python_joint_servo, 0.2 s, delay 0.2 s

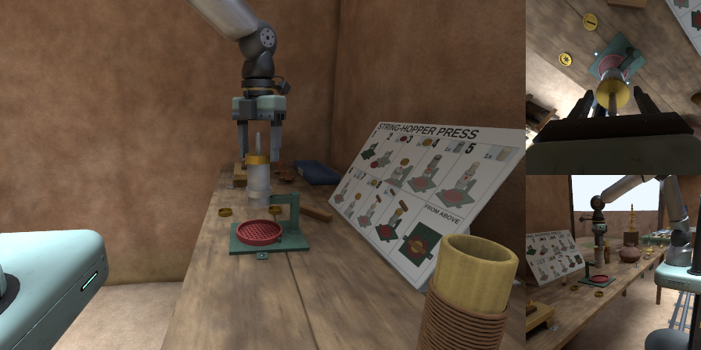R joints -62 21 -30 104 12 58 159, 421 296 965, 0 0 -100, 74 -67 0, 74. Torso joints 457. Base. Camera 382 -229 1052, 9 96 -25, 100 -9 -1
arm.servo_j([-1.081, 0.372, -0.520, 1.817, 0.217, 1.008, 2.778])
arm.gripper.move(0.074)
torso.move(0.457)
base.move(0.000, 0.000, 0.000)

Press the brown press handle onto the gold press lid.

arm.servo_j([-1.015, 0.361, -0.478, 1.681, 0.218, 1.100, 2.558])
arm.gripper.move(0.070)
